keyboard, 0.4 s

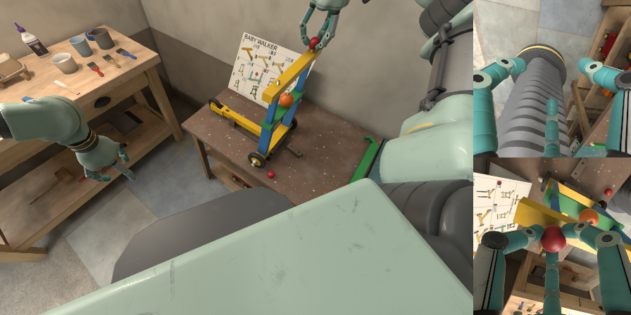R 244 288 593, 0 100 2, -68 2 -73, 27, tips 0 -20 146, 20 10 146, -19 10 146. L -359 498 248, 0 100 0, -4 0 100, 70, tips 0 43 147, 37 -21 146, -36 -21 147. Base. Camera 739, 0 86 51, 100 0 0

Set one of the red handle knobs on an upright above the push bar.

R> f1 x15 L> s1
